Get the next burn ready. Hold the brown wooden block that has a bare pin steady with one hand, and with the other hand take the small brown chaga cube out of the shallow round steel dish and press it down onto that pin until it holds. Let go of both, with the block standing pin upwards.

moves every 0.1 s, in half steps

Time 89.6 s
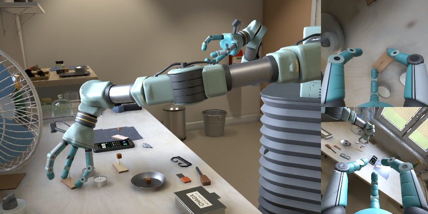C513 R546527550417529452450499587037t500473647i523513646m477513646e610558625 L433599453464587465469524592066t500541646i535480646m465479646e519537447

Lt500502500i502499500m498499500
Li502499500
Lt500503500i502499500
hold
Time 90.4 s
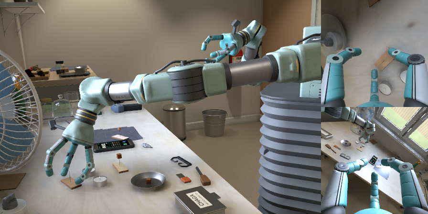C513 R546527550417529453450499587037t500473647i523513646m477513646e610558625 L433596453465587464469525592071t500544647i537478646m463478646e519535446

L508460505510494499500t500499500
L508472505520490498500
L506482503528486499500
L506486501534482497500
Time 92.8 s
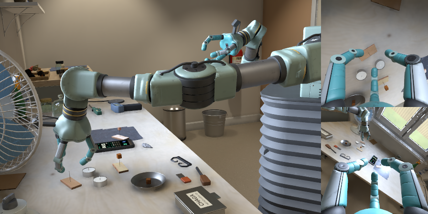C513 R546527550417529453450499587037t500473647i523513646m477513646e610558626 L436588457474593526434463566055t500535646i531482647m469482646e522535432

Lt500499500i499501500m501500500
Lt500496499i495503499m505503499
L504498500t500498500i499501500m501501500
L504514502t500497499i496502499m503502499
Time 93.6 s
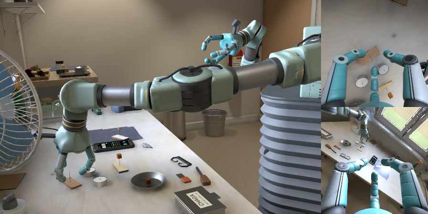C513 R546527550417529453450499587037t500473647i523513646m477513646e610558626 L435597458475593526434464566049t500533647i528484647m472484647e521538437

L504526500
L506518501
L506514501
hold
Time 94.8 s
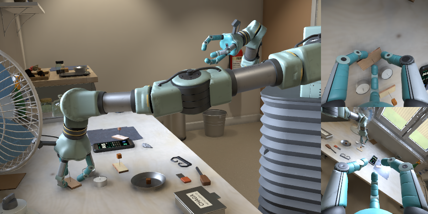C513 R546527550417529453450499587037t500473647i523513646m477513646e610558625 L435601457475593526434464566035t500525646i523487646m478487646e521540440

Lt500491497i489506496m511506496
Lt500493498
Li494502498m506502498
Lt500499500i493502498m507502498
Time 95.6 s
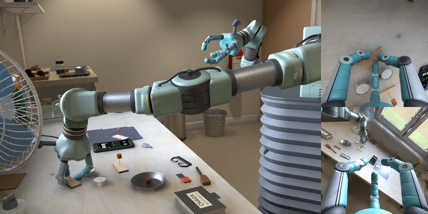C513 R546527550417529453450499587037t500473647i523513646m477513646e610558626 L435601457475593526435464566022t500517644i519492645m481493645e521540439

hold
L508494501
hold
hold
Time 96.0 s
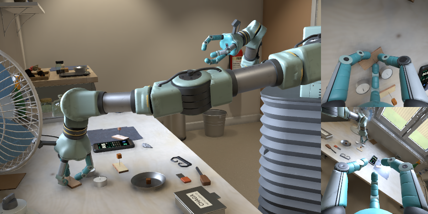C513 R546527550417529453450499587037t500473647i523513646m477513646e610558626 L435601457475593526435464566022t500517644i519492645m481493644e521540439

hold
L508494501
L506492501
L506490501
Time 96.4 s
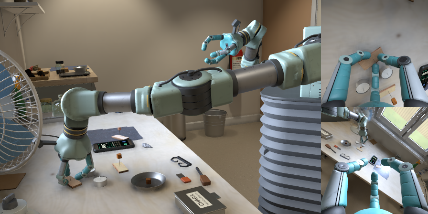C513 R546527550417529453450499587037t500473647i523513646m477513646e610558626 L435601457475593526435464566022t500517644i519492645m481493644e521540438

L506488501
hold
hold
hold
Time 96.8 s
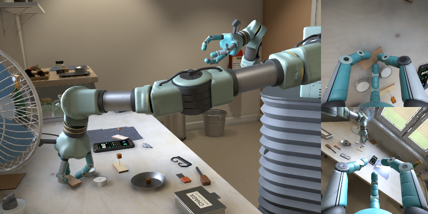C513 R546527550417529453450499587037t500473647i523513646m477513646e610558626 L435600457475593526434464566022t500517644i519492645m481493644e521539437

L502496502500492500500
L498496502500484500500
L492496501500474502500
L488496499500466502500
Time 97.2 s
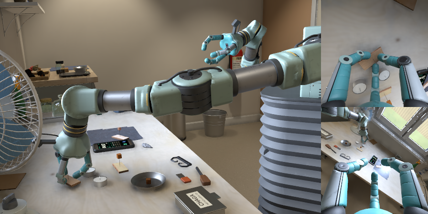C513 R546527550417529453450499587037t500473647i523513646m477513646e610558626 L434600457472593523427463558022t500517644i519492645m481493644e521540438

L486496499500460500500
L486494501500456500500
L485494505500456500500
L487496507500456502500
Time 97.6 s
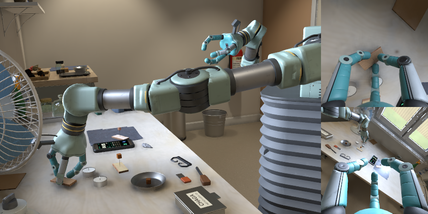C513 R546527550417529453450499587037t500473647i523513646m477513646e610558626 L430600457467593515414464536022t500517644i519492645m481493644e520539441

L489496511500460500500
L490496519500464500500
L494494542500472500500
L500494566498480502500
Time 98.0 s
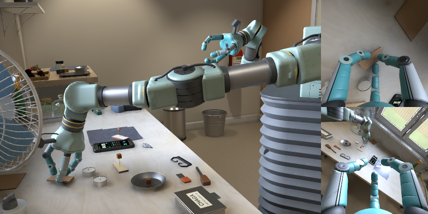C513 R546527550417529453450499587037t500473647i523513646m477513646e610558626 L427600462465593507408464516022t500517644i519492645m481493644e519538450

L504496581498486502500
L508494585500486500500
L512494586500484500500
R502500500 L516494586500482500500
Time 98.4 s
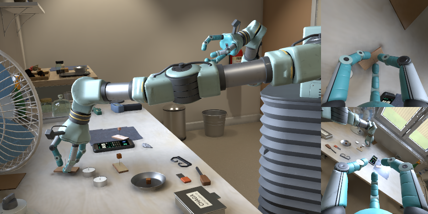C513 R546527550417529453450499587037t500473647i523513646m477513646e610558625 L427600478464593503407464507022t500517644i519492645m481493644e518538460

R491512491506500501500 L524496585500480500500
R476530480510498499500 L533496581500476500500
R459550466518498498500 L550496567500474500500
R448564459522498496500 L564496550500472500500
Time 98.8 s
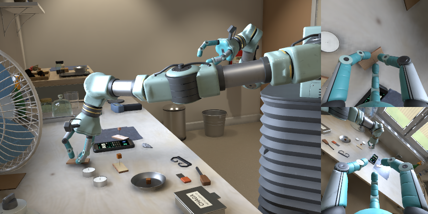C513 R540534546418534454449492586037t500473647i523513646m477513646e607561622 L433599492464593497407464493022t500517644i519492645m481493644e518539463

R438576452526498496500 L577496533500470500500
R433582447528498497500e460544432 L584496526500470500500e502496454
R431588445530498497500e463544426 L588496522500470500500e502492462
R431588445531498495500e465538426 L590496523500470498500e499486472
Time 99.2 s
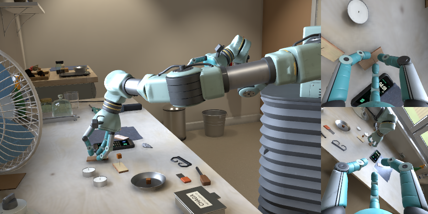C513 R527550536420544460447478582037t500473647i523513646m477513646e599568610 L449599496464593490410463476022t500517644i519492645m481493644e518539452

R431588447531496495500 L590496523500470498500e499482486
R429588447529496495500 L588496522500470498500e499484494
R432584449528498497500 L575496519500474498500e498484502
R438576454526498496500 L561496516500480498500e497486508
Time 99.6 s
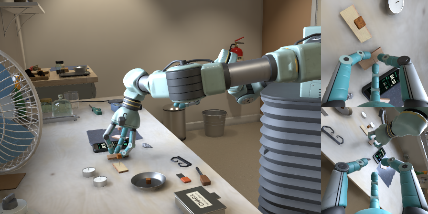C513 R513567527422554468445465576037t500473647i523513646m477513646e593573597 L464600500467593484416463460022t500517644i519492645m481493644e518536448

R451558463520498498500 L537500510500486498500e497488512
R466542475514498499500 L522504506
R483522486508500501500
R494508495504500500500 L504500502500500500500
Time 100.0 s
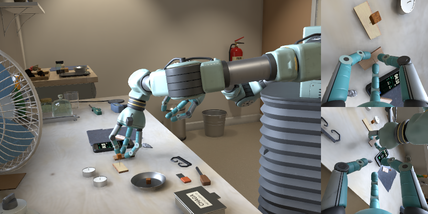C513 R507575522423557472444459572037t500473647i523513646m477513646e589574589 L467601501468593483418464456022t500517644i519492645m481493644e518534449

hold
hold
hold
hold
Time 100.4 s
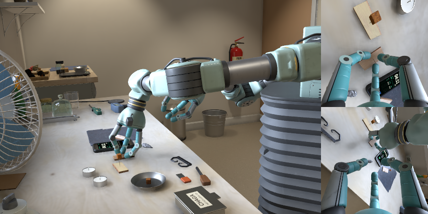C513 R507575522423557472443459572037t500473647i523513646m477513646e589574589 L467601501468593483418464456022t500517644i519492645m481493644e518534449

hold
L500498500
hold
hold
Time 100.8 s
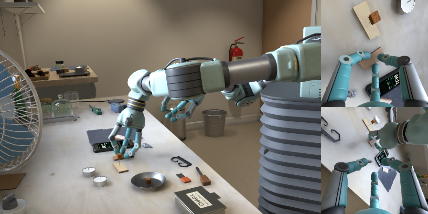C513 R507575522423557472444459572037t500473647i523513646m477513646e589574589 L467601501468593483418464456022t500517644i519492645m481493644e518534449

hold
hold
Lt500502500i495500498m505499498
L502496500t500507502i500496500m499496501
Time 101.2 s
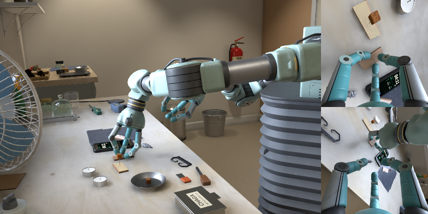C513 R507575522423557472444459572037t500473647i523513646m477513646e589574589 L467601501468593483418464456023t500517644i519492645m481493644e518534449

Lt500511503i505494502m494494502
Lt500510502i506494501m493494502
Li506495501
Li503498500
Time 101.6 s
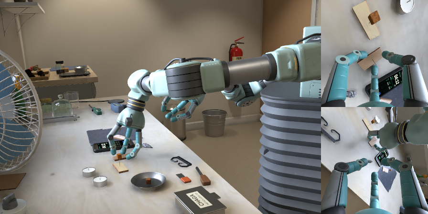C513 R507575522423557472444459572037t500473647i523513646m477513646e589574589 L466601501468593483418464456041t500529646i525486646m475486646e518534449

Lm499499500
hold
L502478500
L504454500
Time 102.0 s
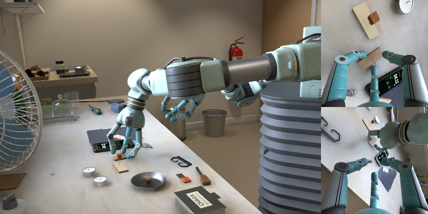C513 R507575522423557472443459572037t500473647i523513646m477513646e589574589 L466599501468593483418464456042t500529646i525485646m475485646e518534449

R489502493 L507426493500502498500
R471510483 L512412479502504496500
R449520469 L527432446505506490500
R429528461 L542468412508510483500
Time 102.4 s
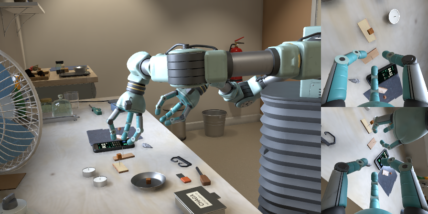C513 R500578519423557472443459572037t500473647i523513646m477513646e587573585 L470586495471595486415468458043t500529646i525485646m475485646e519526443

R416534454 L555498389508512477500
R408536449e465472428 L557506383510514475500
R412536454e463466426 L559508385510514475500
R421530460 L557506385508514475500
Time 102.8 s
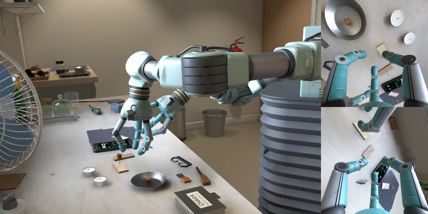C513 R483585509423558472443459572037t500473647i523513646m477513646e581569572 L480588473485599494408484464043t500529646i525485646m475485646e526526420

R439524468 L556506391508514477500
R456514478 L552504398508514479500
R477508488 L542504420508510483500
L530502443505506486500
